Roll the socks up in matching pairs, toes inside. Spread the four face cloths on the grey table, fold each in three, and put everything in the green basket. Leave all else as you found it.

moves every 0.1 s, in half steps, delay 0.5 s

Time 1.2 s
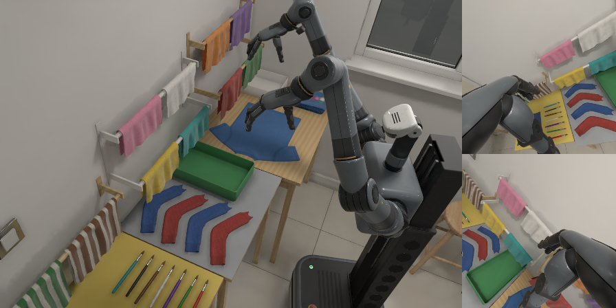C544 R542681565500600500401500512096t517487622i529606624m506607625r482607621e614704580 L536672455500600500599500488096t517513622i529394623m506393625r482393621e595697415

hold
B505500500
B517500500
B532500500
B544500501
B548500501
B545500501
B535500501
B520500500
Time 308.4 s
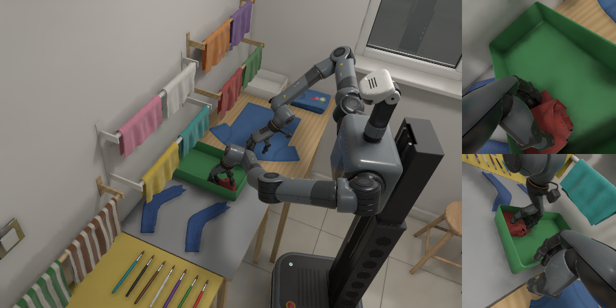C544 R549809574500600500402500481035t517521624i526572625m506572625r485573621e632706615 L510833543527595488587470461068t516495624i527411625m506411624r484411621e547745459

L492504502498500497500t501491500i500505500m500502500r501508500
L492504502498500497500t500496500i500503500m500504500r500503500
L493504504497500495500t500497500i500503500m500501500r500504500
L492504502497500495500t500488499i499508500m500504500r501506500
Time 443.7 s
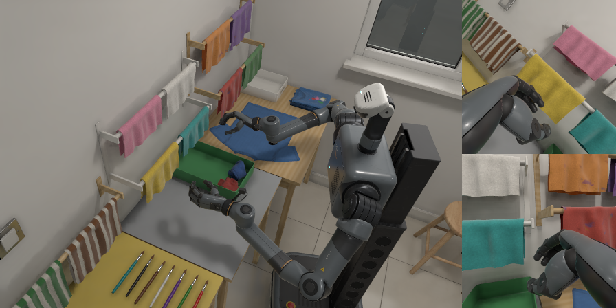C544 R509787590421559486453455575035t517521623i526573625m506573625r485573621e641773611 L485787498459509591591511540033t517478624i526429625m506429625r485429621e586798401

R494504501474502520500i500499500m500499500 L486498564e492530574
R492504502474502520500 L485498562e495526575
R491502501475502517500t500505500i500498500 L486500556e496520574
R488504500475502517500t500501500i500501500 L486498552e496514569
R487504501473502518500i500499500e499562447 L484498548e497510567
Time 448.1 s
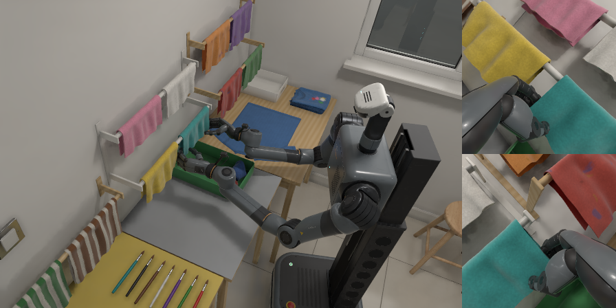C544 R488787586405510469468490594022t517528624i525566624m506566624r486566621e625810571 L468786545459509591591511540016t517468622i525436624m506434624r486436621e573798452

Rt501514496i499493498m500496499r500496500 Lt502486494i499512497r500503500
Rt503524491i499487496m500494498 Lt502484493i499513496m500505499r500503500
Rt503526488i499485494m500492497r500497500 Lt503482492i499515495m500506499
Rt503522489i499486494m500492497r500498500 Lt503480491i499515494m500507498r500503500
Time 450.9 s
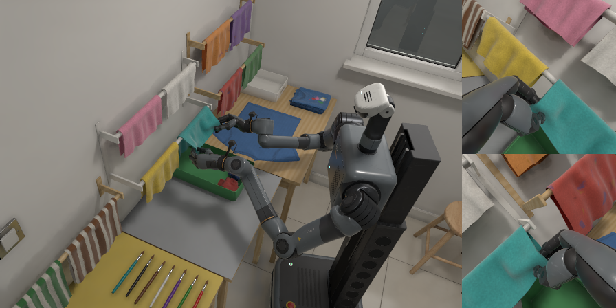C544 R499779580410528467468507594000t517545620i525558624m506558624r487554621e631801588 L480779539463528589591493540000t518456620i524442624m506444624r487448621e567796438

hold
R507474496500500496500 L510474497500500496500
R517448493497500490500 L517448493497500490500
R520436491496500489500 L520438491494500490500e475476496
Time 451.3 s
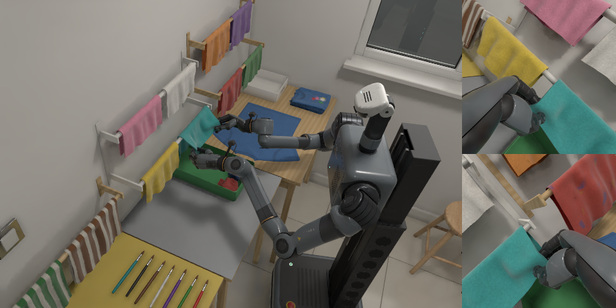C544 R499779580410528467468507594000t517545620i525558624m506558624r487554621e631801588 L480779539463528589591493540000t518456620i524442624m506444624r487448621e567796438

R519438489496500489500 L523440491494500490500e474476499
R517436490496500489500 L521436492496500489500e475476505
R518434492496500489500 L520434491496502489500e475474510
R520432491494500490500 L520434491494502490500e475470512
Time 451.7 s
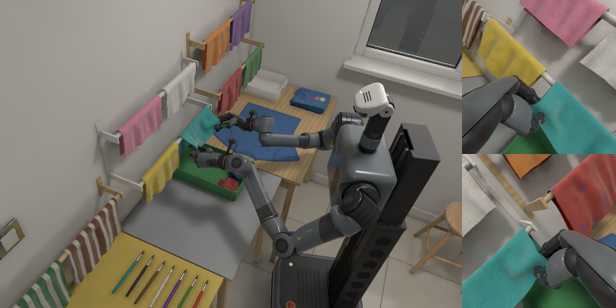C544 R501774580411531467468510594000t517545620i525558624m506558624r487554621e629799591 L482773539464530588591490540000t518456620i524442624m506444624r487448621e566794438

R521430488497500490500 L522432490494500490500e472468516
R521424488496500489500 L525426490494500490500e471462522
R521418488495500487500 L525418490494500490500e463448517
R524408486495500487500 L525408488495500487500e460434514
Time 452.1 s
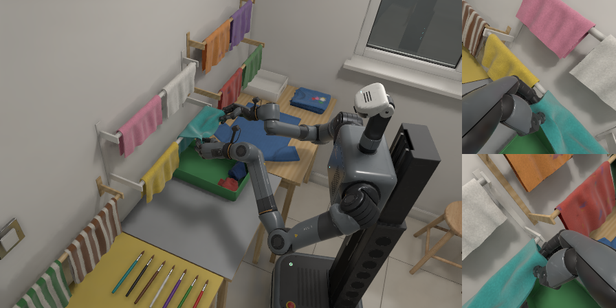C544 R506758577414537466470517594000t517545620i525558624m506558624r487554621e622794595 L487758536468537587590483540000t517456620i524442624m506444624r487448621e560789439

R528402484495500487500 L525404483495500487500e460426514
R528400484495500487500e424418516 L527402482493500488500t504477488e465426523
R525404483495500487500e447396533 L527404482493500488500e471428530
R522414487495500487500e476384542 L524416486495502487500e476428523
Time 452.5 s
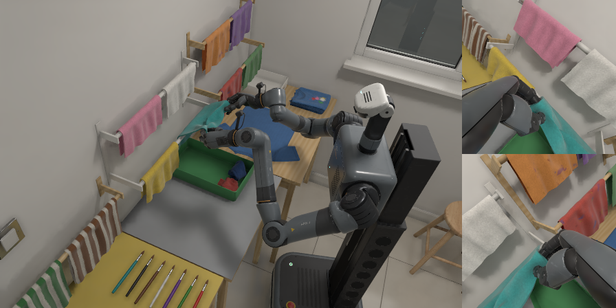C544 R511741575417543464471523593000t517545620i525558624m506558624r487554621e608787598 L492741534471543585588478541000t517456620i524442624m506444624r487448621e553780442

R519426489495500487500e500382544 L521426488495502487500e477422504
R512446489495500487500e513402534 L511446487493500488500e482434501
R506464487494500490500e512424521 L504464486494500490500e491456505
R496486481496498493500e512450514 L494488482496500493500e494476490
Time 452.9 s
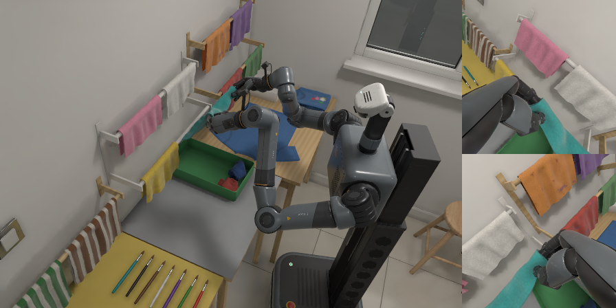C544 R516723571421549462474529592000t517545620i524558624m506558624r487554621e593769603 L497723530475549584586472542000t517456620i524442624m506444624r487448621e546764447

R488504475498498497500e512464509 L487504473498500497500e493488460
R479516459e507464505 L478516457e493496437
R472520444e501456502 L472522444e498506432
R466528434499500498500e489454493 L466528434501500497500
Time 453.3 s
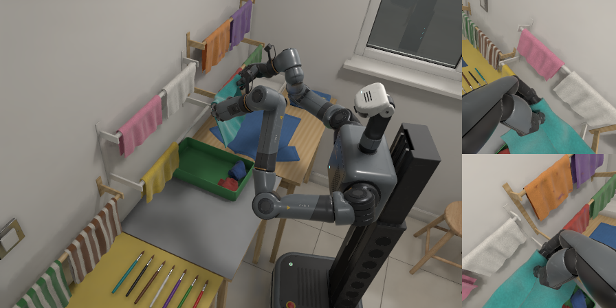C544 R519711568426554461477534591000t517545620i524558624m506558624r487554621e594747610 L501710528480554582583466543000t517456620i524443624m506444624r487448621e542750449

R464532431e467476482 L463532429
R463536432499500498500e449496472 L462536430499500498500
R461540433 L460538431
R464540438 L464540438499500498500
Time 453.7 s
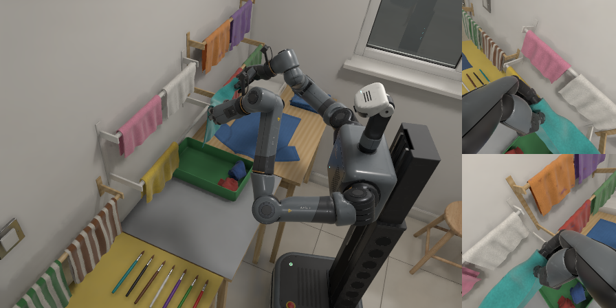C544 R514714558427556460478536591000t517545620i524558624m506558624r487554621e595738611 L495714517481555581583465544000t517456620i524443624m506444624r487448621e541749437

R470540444499500498500 L469540446
R476540454 L474538455499500498500
R476540463 L475540461
R475544466 L475544466
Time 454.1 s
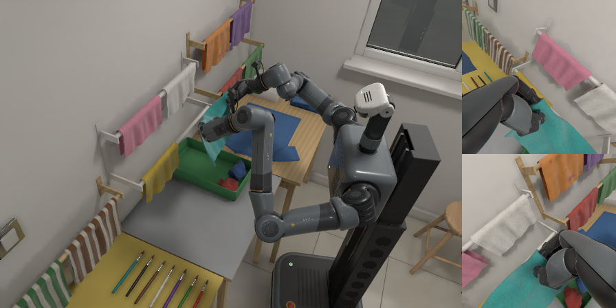C544 R507721545428557460478536591000t517545620i524558624m506558624r487554621e585735605 L488721504482556581582463544000t517456620i524443624m506444624r487448621e544757426

R475548466 L474546467
R474550467 L474548467
R475552468 L475552468
R475556473 L474556471
